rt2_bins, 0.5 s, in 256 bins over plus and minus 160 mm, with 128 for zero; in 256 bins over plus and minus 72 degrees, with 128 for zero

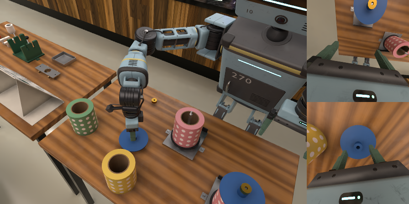R 587 -303 74, 1 0 -100, -71 -71 0, 65. L 467 174 316, 0 0 -100, 0 -100 0, 110. Base. Camera 948 73 793, -56 -42 -72, -62 78 3

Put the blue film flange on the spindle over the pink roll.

0 128 129 100 128 128 128 148 128 128 128 128 128 128 0 128 128 128
